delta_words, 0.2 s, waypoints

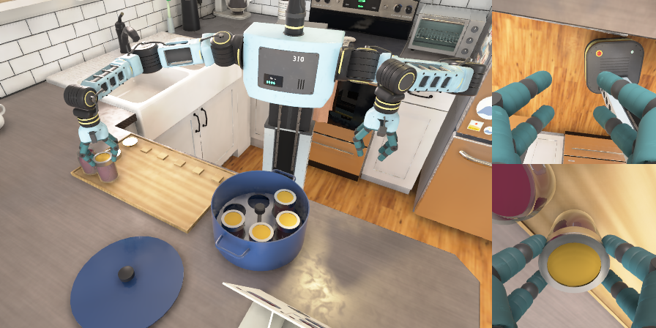R -474 655 827, 0 100 -1, 93 0 37, 46, tips 20 -31 130, 19 31 131, -19 33 131, -19 -32 131. L 356 534 710, 0 100 0, -94 0 35, 38, tips 18 27 131, 19 -27 131, -19 -27 131, -19 27 131. Base. Camera 754, 0 64 77, 100 -1 0

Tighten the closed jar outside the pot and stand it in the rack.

R down 13 near 1 tipaway 1 cw 37 close 15t499527491i500458482m500458482r500541482 L left 2 near 2 tipaway 0 open 1t500500500i500499500m500500500r500500500 B500500500
